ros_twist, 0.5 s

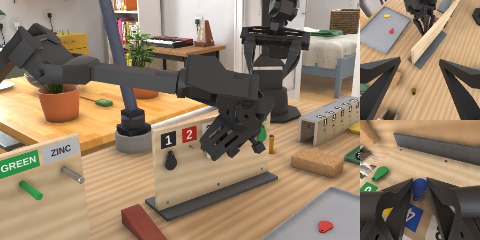R 346 8 101, -55 43 -72, -11 -89 -45, 23. L 303 157 216, 26 -60 -76, -88 -47 7, 66. Camera 847 -529 402, -74 60 -32, 64 77 -3

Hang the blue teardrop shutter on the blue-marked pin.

right_twist: {linear: {x: -0.008, y: 0.002, z: 0.001}, angular: {x: 0.02, y: -0.01, z: 0.00}}
right_gripper: {position: 0.013}
left_twist: {linear: {x: 0.000, y: 0.000, z: 0.000}, angular: {x: 0.00, y: 0.00, z: 0.00}}
left_gripper: {position: 0.066}
